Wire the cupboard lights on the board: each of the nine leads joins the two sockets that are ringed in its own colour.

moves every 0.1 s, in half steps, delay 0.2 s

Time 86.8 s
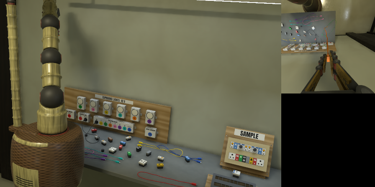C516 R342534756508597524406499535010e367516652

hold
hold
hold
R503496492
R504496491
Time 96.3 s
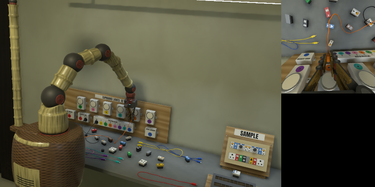C516 R494691744509597522407500536010e441554665

hold
hold
hold
hold
hold
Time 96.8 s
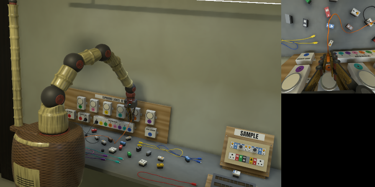C516 R494692745508597522407500536010e441554666

hold
R493498503
R493496503
R494496501
hold
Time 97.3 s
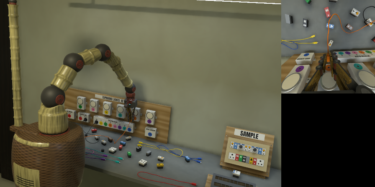C516 R494692745508597522407500536010e441554666

hold
R500496500
R504496508500498500500
R510496517500496500500
R511496523
R510496524
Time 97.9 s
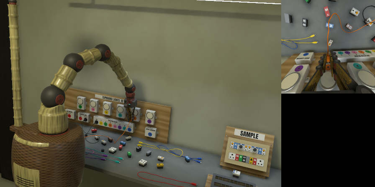C516 R494691746508597522406500535010e441555666

R506496519501500498500
R503496512
R501496508
R502494511
R504494515
